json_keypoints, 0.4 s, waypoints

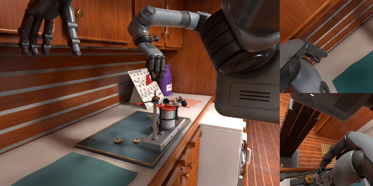R 379 -60 300, 1 -1 -100, -86 51 -1, 1, tips 17 34 124, 25 58 125, 6 45 64, -14 43 56. L 428 336 397, 0 0 -100, -100 0 0, 96, tips 17 13 122, 29 -106 123, 6 -107 125, -18 -107 121. Base. Camera 48 630 390, 49 -85 -20, -87 -50 -1
{"right": {"points": [377.6, -58.3, 419.8, 387.8, -65.1, 300.0, 369.5, -54.3, 299.7], "thumb": [16.8, 33.9, 123.6], "index": [24.5, 58.5, 124.6], "middle": [5.6, 44.9, 63.7], "ring": [-13.6, 43.2, 56.1]}, "left": {"points": [427.6, 335.9, 517.3, 370.2, 335.6, 397.0, 486.2, 335.5, 397.5], "thumb": [16.9, 12.6, 122.0], "index": [29.1, -106.0, 123.5], "middle": [5.6, -106.9, 124.6], "ring": [-18.0, -107.0, 121.0]}, "base": [0.0, 0.0, 0.000]}

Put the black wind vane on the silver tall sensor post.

{"right": {"points": [376.0, -53.3, 416.0, 386.0, -59.1, 296.1, 368.3, -48.7, 295.8], "thumb": [20.6, 47.1, 119.4], "index": [23.6, 45.8, 119.9], "middle": [5.6, 44.9, 63.6], "ring": [-13.5, 43.2, 56.1]}, "left": {"points": [427.9, 334.2, 516.6, 369.9, 334.2, 396.6, 485.9, 334.3, 396.6]}, "base": [-0.1, 0.0, 0.000]}
